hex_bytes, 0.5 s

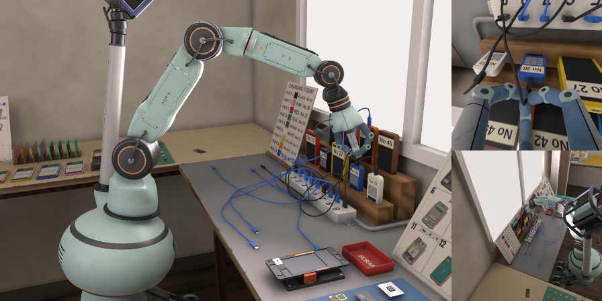R 364 366 1115, 36 93 -7, 21 -1 98, 1, tips 0 -7 133, 1 8 132, -9 3 130. Base. Camera 515, -1 29 96, 100 4 0

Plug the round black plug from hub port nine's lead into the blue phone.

7F57FF7DA800800800DF780072982E8F488D84D78484B840800800800
